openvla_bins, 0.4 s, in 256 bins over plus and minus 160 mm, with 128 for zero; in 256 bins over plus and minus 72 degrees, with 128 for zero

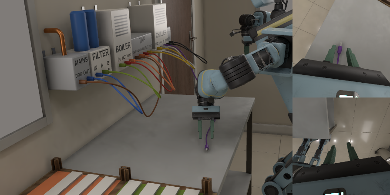R 599 -249 2076, 7 96 27, 14 -28 95, 35. L 243 155 1407, -4 95 -30, -98 2 19, 35. Base. Camera 613, -7 -96 -28

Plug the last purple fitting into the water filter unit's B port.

128 128 128 128 128 128 82 130 148 131 139 129 127 80 128 128 128
